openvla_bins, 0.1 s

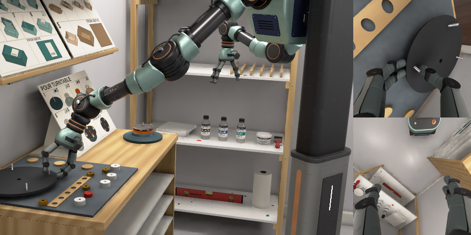R 231 -181 2224, -3 97 25, -81 12 -57, 126, tips 0 -75 146, 12 74 147, -12 74 147. L -399 172 1529, -46 89 -4, -73 -40 -56, 27, tips 0 23 146, 12 -21 147, -12 -20 147. Base. Camera 595, 3 -97 -25

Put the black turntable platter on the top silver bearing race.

128 128 128 128 128 128 255 128 128 128 128 128 128 128 128 128 128 128 128 128 128 128 16 128 122 125 128 133 126 128 133 126 128 128 128
